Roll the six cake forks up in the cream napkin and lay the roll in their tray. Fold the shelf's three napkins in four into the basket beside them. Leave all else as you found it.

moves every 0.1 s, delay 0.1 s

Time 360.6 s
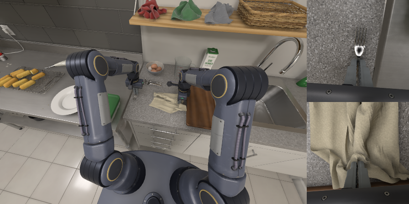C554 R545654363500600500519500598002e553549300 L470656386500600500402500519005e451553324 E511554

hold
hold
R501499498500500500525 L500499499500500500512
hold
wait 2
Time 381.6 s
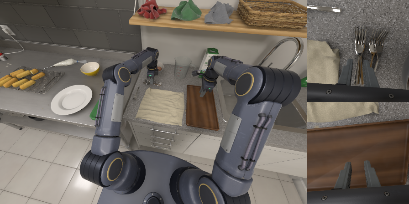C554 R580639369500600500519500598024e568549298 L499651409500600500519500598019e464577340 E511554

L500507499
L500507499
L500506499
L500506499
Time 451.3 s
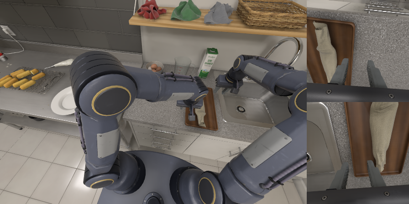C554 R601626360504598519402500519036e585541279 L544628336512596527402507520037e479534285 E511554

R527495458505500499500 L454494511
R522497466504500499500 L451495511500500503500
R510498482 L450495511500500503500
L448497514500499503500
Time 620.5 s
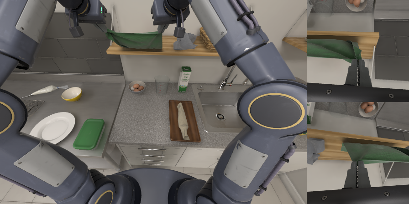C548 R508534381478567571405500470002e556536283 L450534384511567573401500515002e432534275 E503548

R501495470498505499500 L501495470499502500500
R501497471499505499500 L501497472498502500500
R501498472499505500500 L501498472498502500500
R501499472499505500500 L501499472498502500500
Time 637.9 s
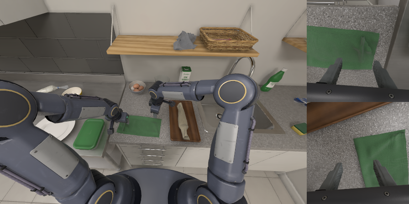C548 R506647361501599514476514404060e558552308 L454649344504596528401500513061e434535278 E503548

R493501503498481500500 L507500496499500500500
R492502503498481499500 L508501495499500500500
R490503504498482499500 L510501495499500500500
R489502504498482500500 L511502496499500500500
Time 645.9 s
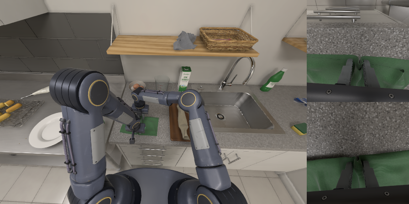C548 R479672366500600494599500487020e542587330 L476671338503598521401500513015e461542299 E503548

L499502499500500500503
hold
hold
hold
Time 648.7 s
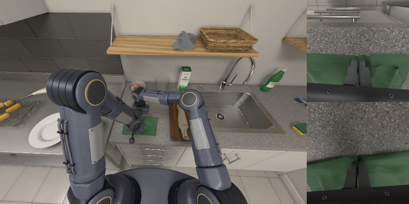C548 R480671366499600493599500487002e542587330 L476670338503598521401501513003e459541298 E503548

R500485499 L501486498
R500483499 L501484498
R500483499 L500483498
R501482499 L500482498
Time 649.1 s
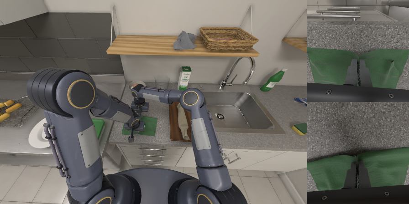C548 R479665365499600493599500487002e543584329 L476665338503598521401501513003e455539294 E503548

R501480499 L500481499
R500479500 L501481499
R500478500 L501479499
R500476499 L501476499
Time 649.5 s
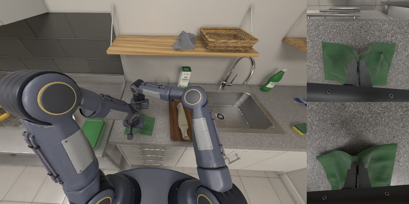C548 R479657366499600493599500487002e543580327 L476657338503598521401501513003e449536288 E503548

R501475499 L500475498
R501472499 L500472498
R501471499 L500471499
R501469499 L501469499
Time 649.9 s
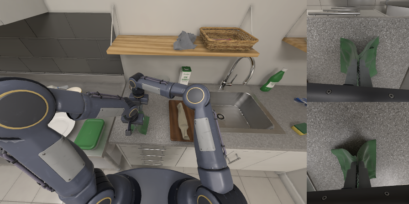C548 R480645365499600493599500487002e543576325 L476645338503598521401501513003e443534280 E503548

R500467499 L501468499
R500465499 L501466499
R501467499 L500467498
R501480499 L500479498
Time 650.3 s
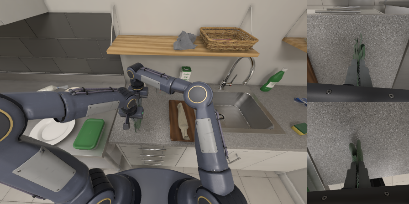C548 R479631366499600493599500487002e542571322 L476631338503598521401501513003e436533272 E503548

R501492500 L501492499
R501499500
hold
R500500499501500500500
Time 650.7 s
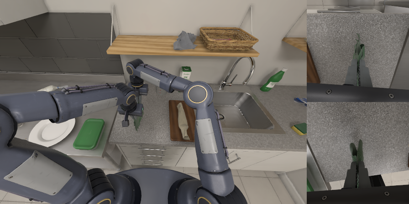C548 R480628366499600492599500487002e542569321 L476628338503598521401501513003e434532269 E503548

hold
R501499499
hold
hold
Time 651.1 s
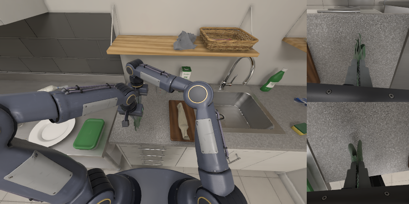C548 R479628366499600493599500487002e542569321 L476628338503598521401501513003e434532269 E503548

hold
hold
hold
hold
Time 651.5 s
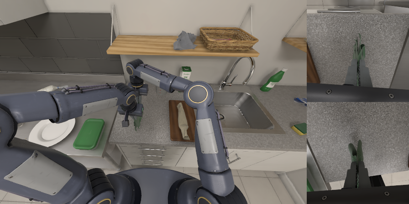C548 R479628366499600493599500487002e542569321 L476628338503598521401501513003e434532269 E503548

hold
hold
hold
hold
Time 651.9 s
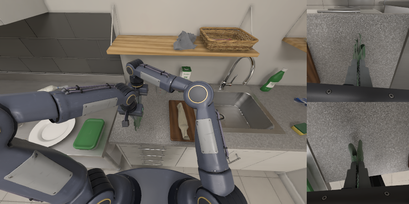C548 R479628366499600493599500487002e542569321 L476628338503598521401501513003e434532269 E503548

hold
hold
hold
R500510499 L500509499
R500520499e502510507 L499519499
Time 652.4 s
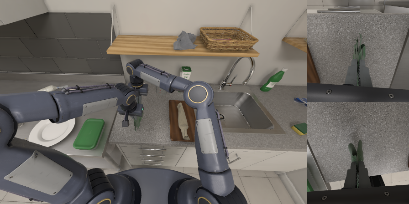C548 R479628366499600493599500487002e542569321 L476628338503598521401501513003e434532269 E503548

R499524499 L499524499
R498521499 L499522499
R497518499 L497518499
R497516499 L496515499500501500500
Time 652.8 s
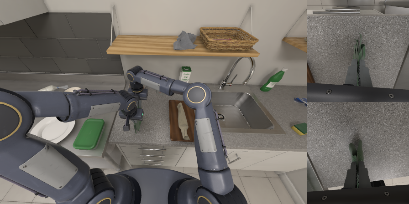C548 R478638365499600493599500487002e542573323 L475638338503598521401500513003e438533274 E503548

R497513499500503500500 L496513499500503500500
R496512499500506500500 L495512499500505501500
R495510499500507500500 L492511500500507501500
R494510499500507500500 L489510500500507500500
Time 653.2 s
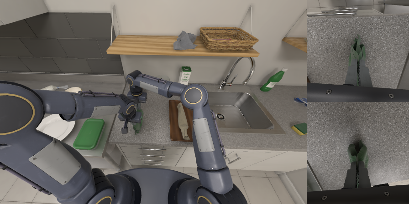C548 R477644366499600493598500481002e541575324 L473644338504598520402500518003e439533277 E503548

R492509499500507500500 L487509501500507500500
R491508499501507500500 L485508501500507500500
R491506499501507500500 L483507501500507500500
R490506498500507500500 L481505501501507500500
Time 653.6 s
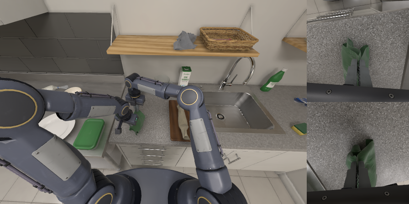C548 R473648366498600494596500471002e538577325 L467648339506598520404500528003e437534279 E503548

R489504499500507500500 L479504501501507500500
R490502499500507500500 L480502502500507500500
R494500499 L487500501
R499500499
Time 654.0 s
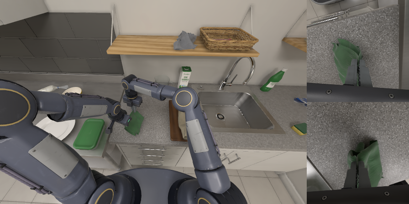C548 R469650366498600493593499462002e534579325 L458650340508598519407500538003e433535279 E503548

hold
hold
hold
hold
R501489499500502500500 L499489499500503500500
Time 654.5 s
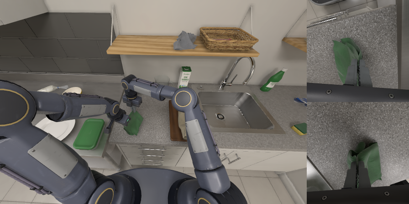C548 R469650366498600493593499462002e533579325 L458650340508598519407500538003e432535279 E503548

R502479498500504500500 L498479499500505500500
R502473497501505501500 L497474499500505500500
R503475497501505500500 L499475500500504500500
R504476498500505500500 L500476500500504500500
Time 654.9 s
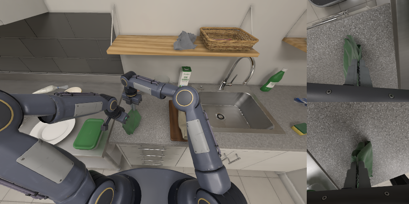C548 R469643365497600494591500458002e534576323 L457643340509598519410500543003e430534273 E503548

R504476499500505500500 L501476501500505501500
R505476499500507501500 L502476501501507501500
R506477498501508502500 L503477501501508502500
R509477498501509502500 L504478501501509502500
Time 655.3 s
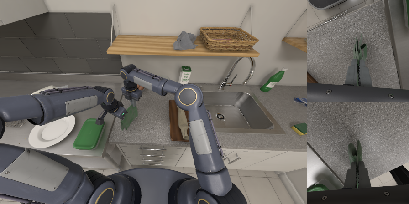C548 R470633365496600494587500450002e535571321 L457633341510598519413500550003e427534267 E503548

R511476498502509502500 L505477501502509502500
R514478497502509502500 L507478502502509502500
R516478497501509502500 L508477503502509502500
R518479497501509502500e519488494 L510478504501509502500
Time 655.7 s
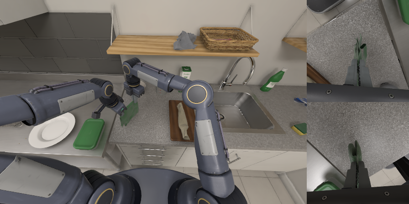C548 R474623365493600498580504440002e541565318 L458623342510598520420496560003e426534264 E503548

R518479497501509501500e519490494 L511479504501509502500
R520479496501509501500e520487491 L512480504502509502500
R519481496501508502500e518487490 L511481503502509502500
R513487498501505501500e512492493 L508488501
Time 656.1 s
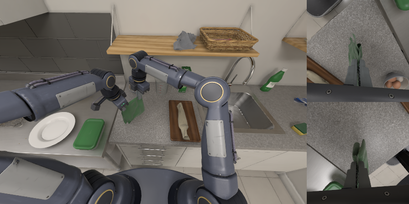C548 R482615364490600500571507430002e549560315 L462615344510597520429492570003e426534264 E503548

R505495499501502500500 L504496500
hold
hold
hold
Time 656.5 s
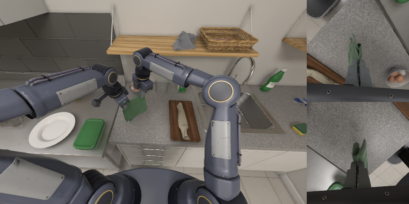C548 R485612363489599502567509427002e552557313 L464612345509597520433491573003e427534264 E503548

hold
hold
hold
hold
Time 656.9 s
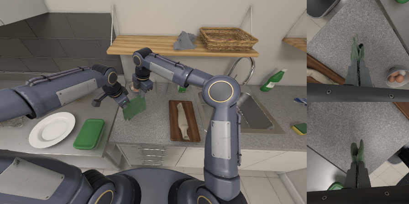C548 R485612363489599502567509427002e552557313 L464612345510597521433491573003e427534264 E503548

hold
hold
hold
hold
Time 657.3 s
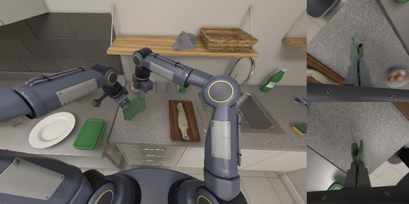C548 R485612363489599502567509427002e552557313 L464612345510597520432491573003e427534264 E503548

B499500500
B493500500
B481500500
B466500500
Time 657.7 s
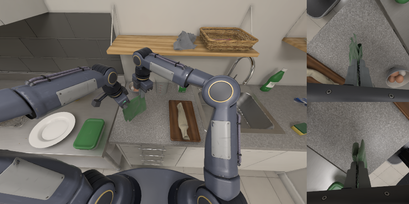C548 R485612363489599502567508427002e552557312 L464612344510597520432491573003e427534263 E503548

R501498495 B453500500
B444500500
B439500500
B437500500
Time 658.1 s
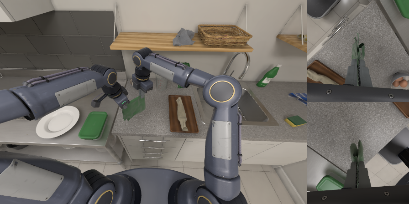C548 R485612363489599502567509427002e552557312 L464612344510597521433491573003e426534263 E503548

B440500500
B445500500
B454500500
B464500499
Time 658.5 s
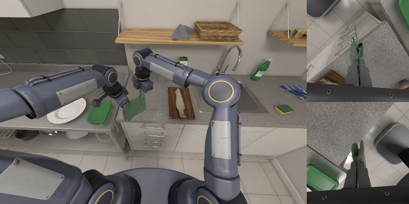C548 R485612364489599502567509427002e552557314 L464612345510597521432491573003e427534265 E503548

B478500499
hold
hold
hold
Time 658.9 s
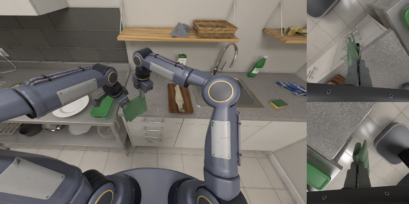C548 R485612364489599502567509427002e552557315 L464612345510597521432491573003e427534266 E503548

L500499499
hold
hold
hold
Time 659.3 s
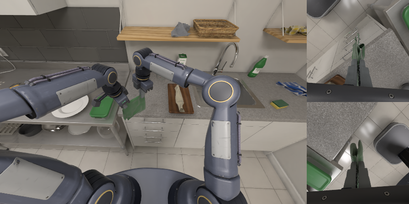C548 R485612363489599502567509427002e552557313 L464612345510597520432491573003e427534264 E503548

hold
hold
hold
hold
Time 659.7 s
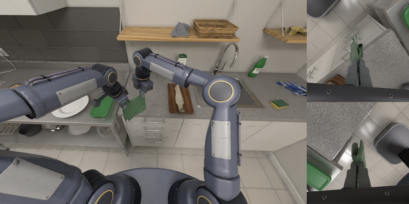C548 R485612363489599502567509427002e552557313 L464612345510597520432491573003e427534264 E503548

hold
hold
hold
R508500506502505502500 L505500510502505501500
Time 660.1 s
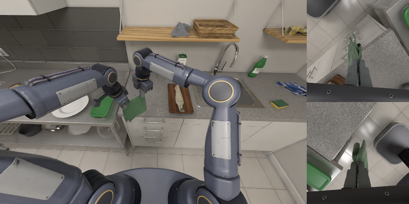C548 R485612363489599502567509427002e552557313 L464612345510597521432491573003e427534264 E503548

R516500513503510504500 L509500522504511502500
R520502517503512504500 L511502528505513503500
R519503518504513504500 L511503528505513503500
R516504517504513504500 L510504527505512503500
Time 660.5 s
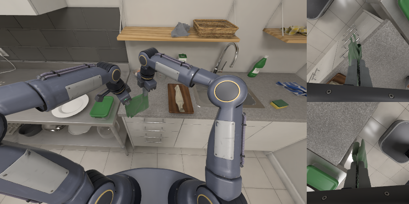C548 R490613368486599506558513420002e557557312 L467612353510597523442486581003e429534270 E503548

R517504517504513505500 L511505528505513502500
R517506518504512505500 L511506528505513502500
R516506518504512504500 L511507529505513503500
R515508518504512504500 L510507529505513503500
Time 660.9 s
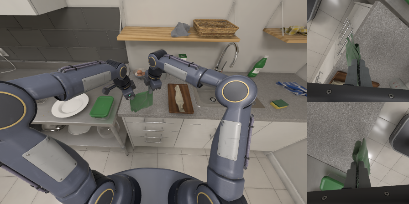C548 R497615376481597515541522411002e562556311 L471615365511595528459479589003e433535280 E503548

R514508518504512504500 L510508529505512502500
R514509519504511504500 L510509529506512502500
R513510519505510503500 L510511529506511501500
R514514519505510503500 L511513529506510501500
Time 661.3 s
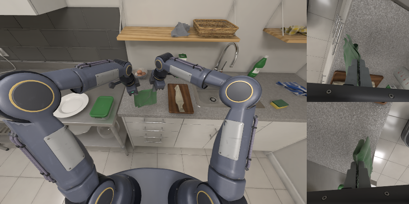C548 R502619384479595524524529407002e566557311 L475619378513594532477472593003e437539291 E503548

R513517520505510503500 L511516530506510500500
R513519520505510503500 L511519530506511500500
R512520520506510503500 L510521530505511500500
R512521521506510502500 L510522531506511501500
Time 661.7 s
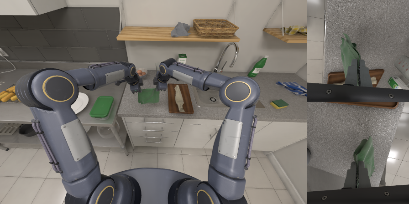C548 R508626393479592533509536407002e567559312 L480626391518591537491464593003e439545302 E503548

R510520519505509502500 L510521528506509501500
R506513511503506502500 L505513517504505500500
R503504503 L502504506501502500500
hold
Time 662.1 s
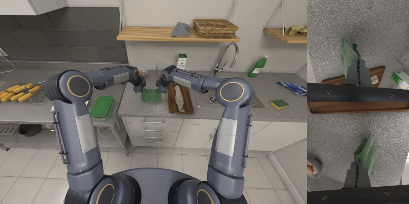C548 R512634401481589542496542409002e567561314 L484634402522589540504458591003e441552312 E503548

hold
hold
hold
hold
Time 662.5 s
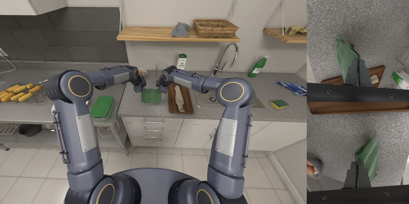C548 R512634401481589542496542409002e567561315 L484634402523589540504458591003e441553312 E503548

hold
hold
hold
hold
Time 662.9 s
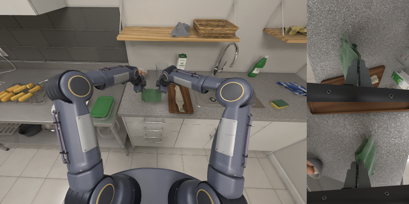C548 R512634401481589542496542409002e567561315 L484634402523589540504458591003e441553312 E503548

hold
hold
hold
hold
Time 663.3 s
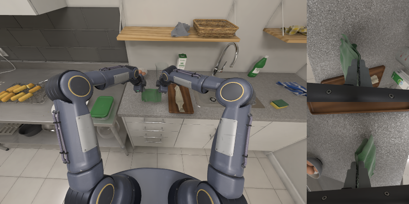C548 R512634401481589542496542409002e567561315 L484634402523589540504458591003e441553312 E503548

hold
hold
hold
hold
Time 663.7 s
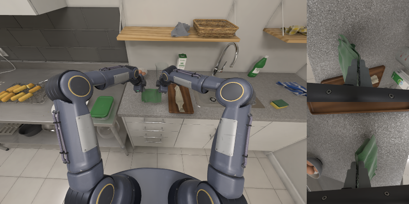C548 R512634401481589542496542409002e567561315 L484634402523589540504458591003e441553312 E503548

hold
hold
hold
hold
